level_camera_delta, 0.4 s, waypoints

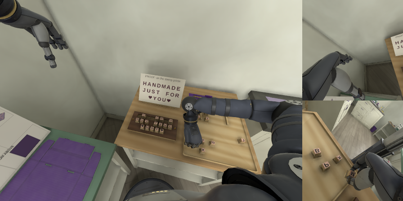R 209 604 221, 1 100 1, 20 1 -98, 5, tips 15 32 124, 16 60 125, 7 44 69, -10 40 61, -21 40 55. L -300 191 357, 0 100 0, 21 0 -98, 96, tips 15 12 123, 21 -106 124, 4 -106 125, -13 -107 122, -28 -104 102. Base. Camera 666, 0 77 64, 100 0 0

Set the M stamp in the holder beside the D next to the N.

R435474552500515499495t502516495i503484494m500500495r500501495l500500497 L500500500 B500500500
